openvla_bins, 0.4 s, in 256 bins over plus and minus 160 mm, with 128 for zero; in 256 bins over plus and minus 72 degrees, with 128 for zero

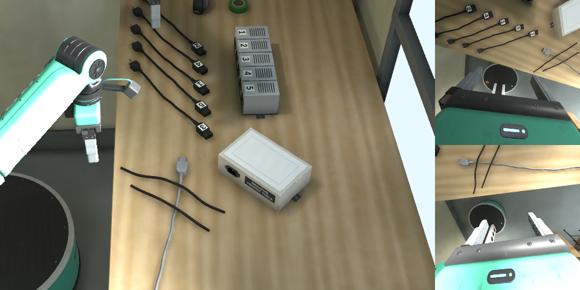R -255 -14 1473, -3 68 73, 13 73 -67, 92. L -160 -336 1772, -3 67 74, 20 73 -65, 110. Camera 1424, 3 -67 -74

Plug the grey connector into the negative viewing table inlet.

139 131 148 123 163 162 169 128 128 128 128 128 128 255
